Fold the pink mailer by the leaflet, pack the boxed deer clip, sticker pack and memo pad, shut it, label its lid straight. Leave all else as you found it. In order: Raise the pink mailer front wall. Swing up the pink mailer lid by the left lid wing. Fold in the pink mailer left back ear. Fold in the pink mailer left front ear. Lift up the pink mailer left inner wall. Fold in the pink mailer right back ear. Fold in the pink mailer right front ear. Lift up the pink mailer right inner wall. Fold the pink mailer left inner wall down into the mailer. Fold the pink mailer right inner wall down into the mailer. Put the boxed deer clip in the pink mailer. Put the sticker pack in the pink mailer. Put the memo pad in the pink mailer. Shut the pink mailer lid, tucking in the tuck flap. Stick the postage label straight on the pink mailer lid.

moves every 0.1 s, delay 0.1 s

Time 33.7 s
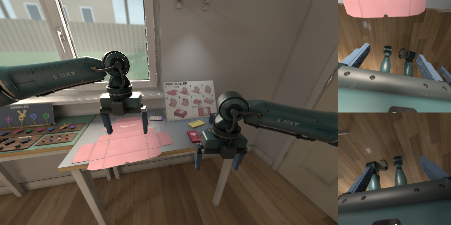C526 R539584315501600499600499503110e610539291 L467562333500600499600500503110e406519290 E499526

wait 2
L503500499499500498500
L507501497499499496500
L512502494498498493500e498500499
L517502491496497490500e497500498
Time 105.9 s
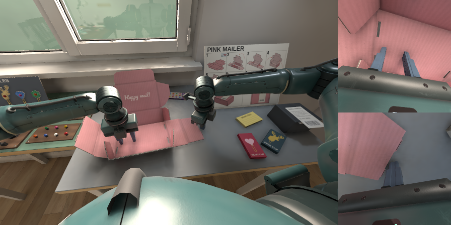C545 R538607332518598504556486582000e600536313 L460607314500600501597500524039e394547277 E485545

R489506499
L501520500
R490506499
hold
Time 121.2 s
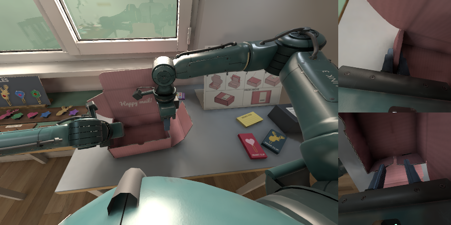C545 R498592323500600499478501598043e572525324 L447601321488580558598499522009e383548264 E485545

L498502503
L498508504501499503500
L497515505501500505500
L497520504
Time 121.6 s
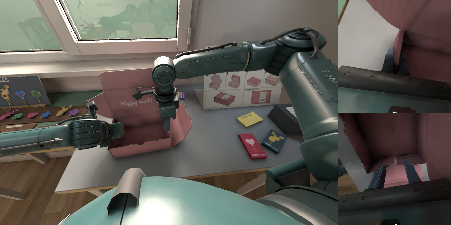C545 R498592324500600499478501598043e572525324 L447602321487580559598500521010e384549265 E485545

L497520502
L498522502
L498523502
hold
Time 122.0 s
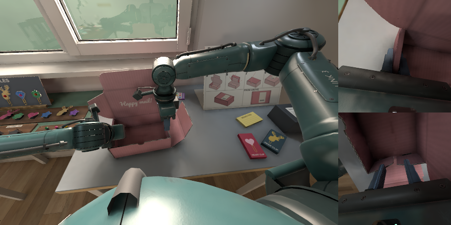C545 R498592324500600500478500598043e572525324 L447604322486579559598501521010e384550265 E485545

L497521502500499503505
hold
hold
hold
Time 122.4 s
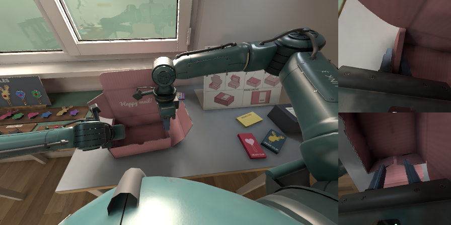C545 R498592324500600499478501598043e572525324 L447605321486581557598502521015e384550265 E485545

L498518504
hold
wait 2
L499509505505499500500
R501506499 L499501505505499499500e500500499
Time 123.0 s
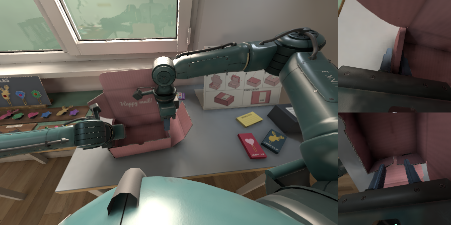C545 R498592324500600499478501598043e572525324 L447605321486581556598503521015e384550266 E485545

R501497499 L499500505
R502486499500503500517 L499501505505499501500
R505468503504517502500
R511457506509532505500e521473488 L499503502502499500493
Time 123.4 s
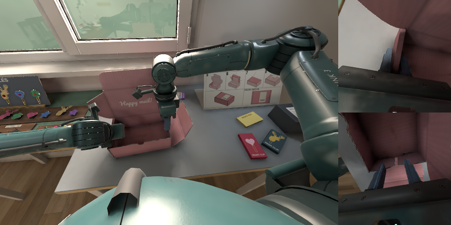C545 R498589323501600499479501598046e573524323 L447604321487580558598500521015e384549264 E485545

R518463509511539509500e531477484
R523476511511540512500e537487482
R527488513510539514500
R528494515511538515500
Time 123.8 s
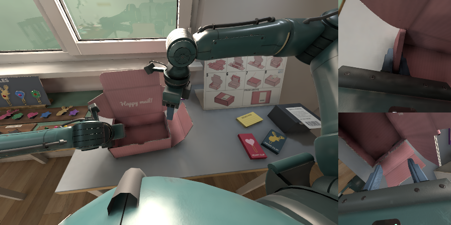C545 R505575326492599515531488594060e585515317 L447604321487580559598500522009e384549264 E485545

R530497515511538516500 L499503501502500501497
R530497515511538516500
R532497515511539516500
R533500515511537516500e526512480
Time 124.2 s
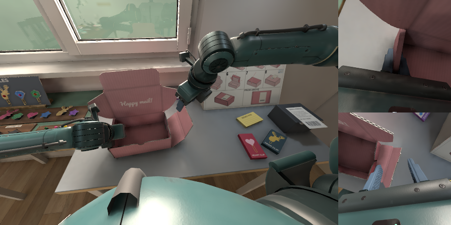C545 R518572332484591538579489561060e601519308 L447604321487580559598500521009e384549264 E485545

R530508512508527512500e522513482
R524515509505516507500e517514486
R514513504502508503500
hold
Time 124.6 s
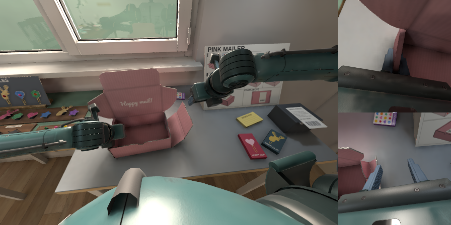C545 R530575337487583554597499524060e612524301 L447604321487580559598500521009e384549264 E485545

R500501500
hold
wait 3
R499500500
hold
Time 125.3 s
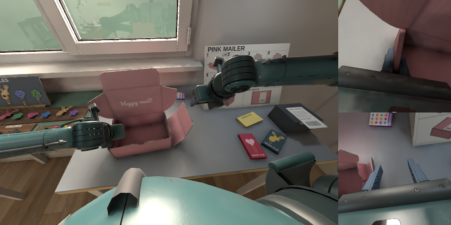C545 R531576338488583555598500521060e612525300 L447604321487580559598500521009e384549264 E485545

hold
R500500500
hold
R496506499
R490518498
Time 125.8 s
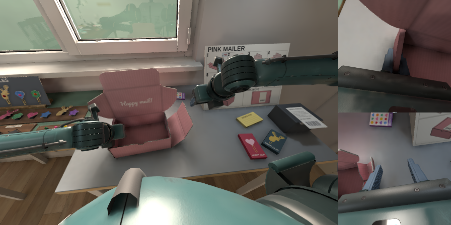C545 R531576338488583555598500521060e612525300 L447604321487580559598500521009e384549264 E485545

R480517496
R471501494
R466488493
R463486493500499500500e462481522
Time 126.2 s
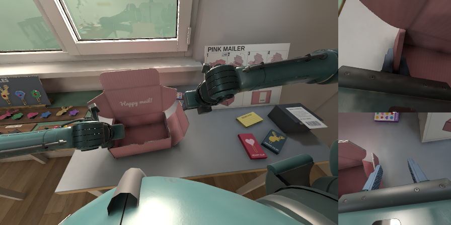C545 R522579335488583555598500521060e604524308 L447604321487580559598500521009e384549264 E485545

R462490493e459483521
R461495492e457488520
R467501493e463494516
R478507496e474499510
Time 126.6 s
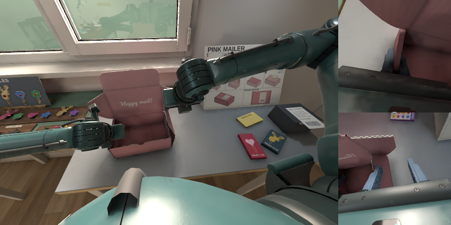C545 R506576332488583555598499522060e587518317 L447604321487580559598500521009e384549264 E485545

R488512498
R492515499
R490516498500500500497
R485516497
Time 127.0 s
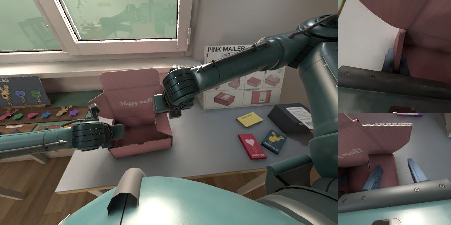C545 R499581331488583555598500521058e577520321 L447604321487580559598500521009e384549264 E485545

R485517497
R490517498
R494516499500499500497
R497516500
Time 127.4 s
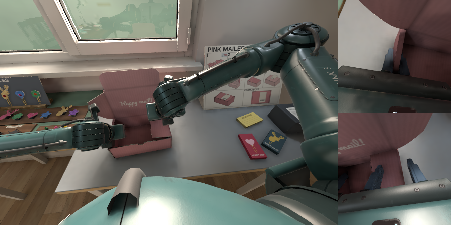C545 R495587330488583555598500521053e571522323 L447604321487580559598500521009e384549264 E485545

R499518500499500500496
R499518500e495507502
R499518500500500500494
R500518500
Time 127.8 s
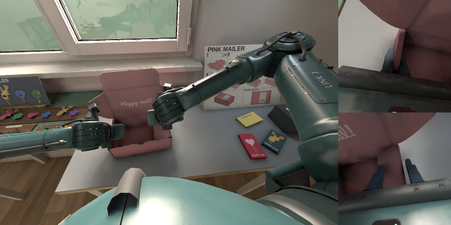C545 R495594329488583555598500522045e569526324 L447604321487580559598500521009e384549264 E485545

R502517501500500500492
R503514501
R503510501499500500490
R504506502
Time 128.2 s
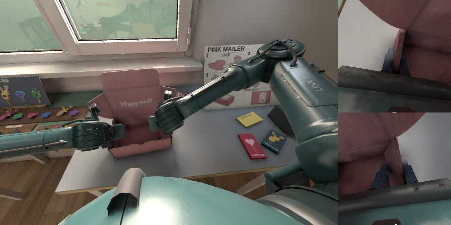C545 R495601330488583555598500521032e568530325 L447604321487580559598500521009e384549264 E485545

R504502501500500500490
R506500502500500499490
R506498502500500500490
R507497502500500499490
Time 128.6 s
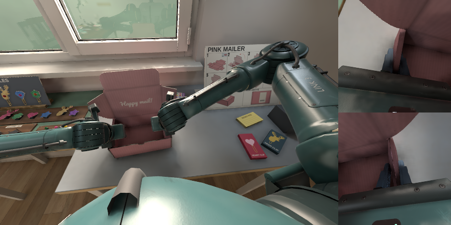C545 R497601330488583555598500522017e570531325 L447604321487580559598500521009e384549264 E485545

R504499503502500499500
R501503506504500500496
R500504506505500501500
R500503505
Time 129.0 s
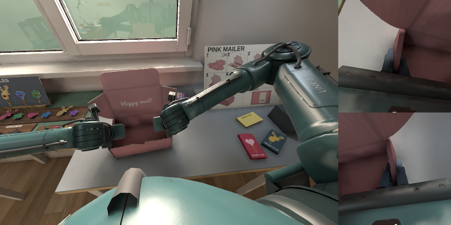C545 R498601331486581557597501522010e572531324 L447604322487580559598500522009e384550265 E485545

R501502504
R501501503501501499500
R501500503
hold
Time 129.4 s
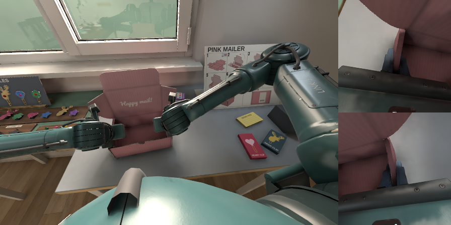C545 R498601331486580558597500522009e572532324 L447604321487580559598500522009e384550265 E485545

hold
R501507503502501498500e491501501
R502514503503501496500e489503503
R502519502
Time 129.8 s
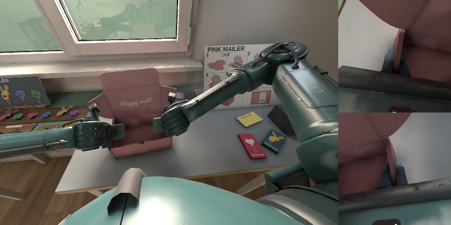C545 R498602332487579560597499522010e571531325 L447604322487580559597500522009e384550265 E485545

R502519502
R502520502
R502521502
hold
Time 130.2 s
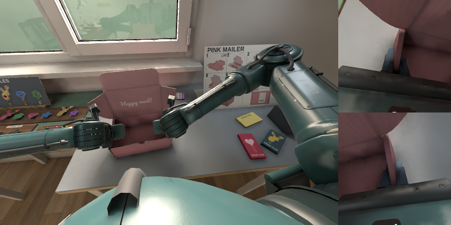C545 R498604332488579559598499522010e570533325 L447604322487580559598500522009e384550265 E485545

R502519502502501498505
hold
hold
hold
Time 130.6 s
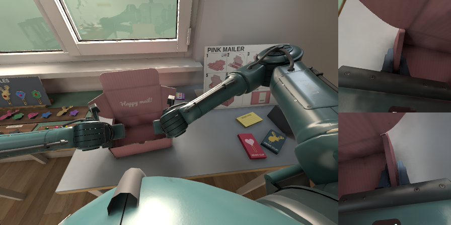C545 R498605331488581558598498522015e570533325 L447604322487580559598500522009e384550265 E485545

hold
hold
R501516504505500499500
hold
hold
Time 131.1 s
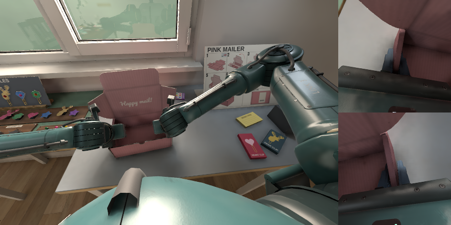C545 R498605331489581557597498522015e570533325 L447604322487580559598500522009e384550265 E485545

R500502504505501501513 L498499502501500501519
R499491504505501503500 L498495502
R499489504 L498494502
L500496501502501500500
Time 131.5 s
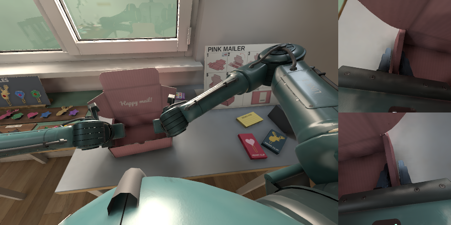C545 R498603331488581557598499522024e571532324 L447603321486580558597500522023e384549264 E485545

hold
L500500500
hold
hold
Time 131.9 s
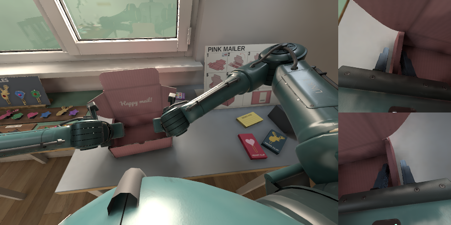C545 R498602332487579560598500522028e571532324 L447602322487579560598500522028e384549264 E485545

R500500500
hold
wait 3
R500499500e499495500 L500499499
R500494500e499490500 L500494499e500493500
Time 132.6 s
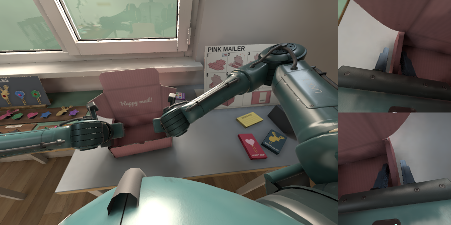C545 R498602332487579560598500522028e571532325 L447602322487579560598500522028e384549264 E485545

R500486500e500485500 L500486500e500486501
R500480500e501482500 L500480500e500482501
R500479500e501481500 L501479500e500482500
R500477500e501479500 L500477500e500479500
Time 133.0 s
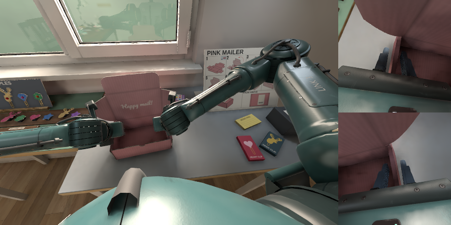C545 R498600332487579560598500522028e571531324 L447600322487579560598500522028e383549264 E485545

R500479500e501479500 L500479500e500479500
R500482500e500481500 L500482500e500481500
R500484500e500482500 L500483500e500482500
R500484500e500484500 L500484500e500483500
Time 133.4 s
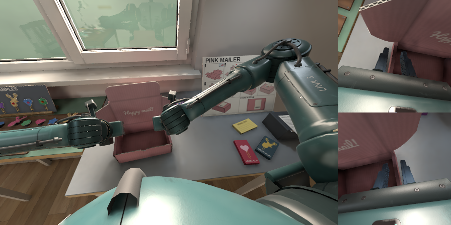C545 R498600332487579560598500522028e571531324 L447600322487579560598500522028e383548264 E485545

R500483500e500484500 L500483500e500483500
R500484500e500483500 L500484500e500484499
R500482500e500481500 L500482500e500482500
R500483500e500483500 L500483500e500482500
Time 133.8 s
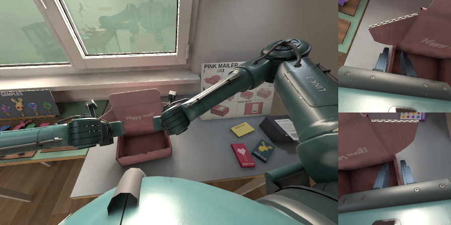C545 R498600332487579560598500522028e571531324 L447600321487579560598500522028e384549264 E485545

R500482500e500482500 L500482500e500482500
R500482500e500482500 L500482500e500482500
R500484500e500483500 L500484500e500483500
R500489500e499487501 L500489500e501486500
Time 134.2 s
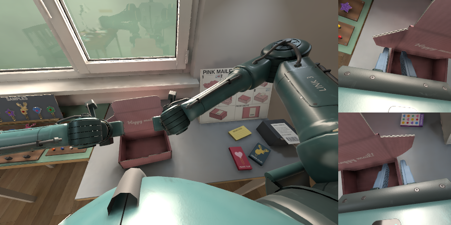C545 R498600332487579560598500522028e571530324 L447600321487579560598500522028e383547264 E485545

R500496500e499493501 Le501492500
hold
hold
hold
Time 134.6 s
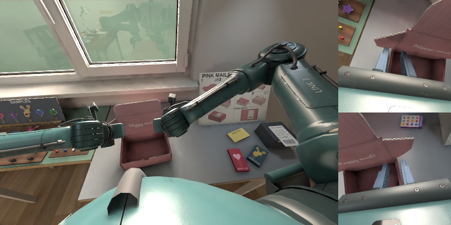C545 R498602332487579560598500522028e571531325 L447603321487579560598500522028e384549264 E485545

hold
R530503496493508501540 L497495492495491487512
R559506492486516501540e555501483 L495491484489482474500
R573508488483519501540e569500473 L495488480486479468500
R572507488483519501534e570501464 L495487481487479467500
